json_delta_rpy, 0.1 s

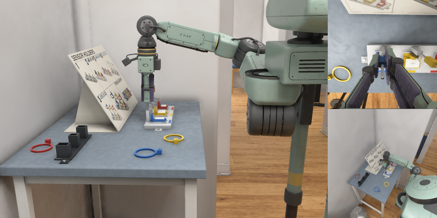R 579 -314 103, 3 0 -100, 1 -100 0, 11. Base. Camera 420 823 369, 8 -96 -26, -100 -8 -2

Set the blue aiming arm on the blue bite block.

{"arm": {"position": {"x": 0.0, "y": 0.0, "z": 3.1}, "grip": 0.00}}
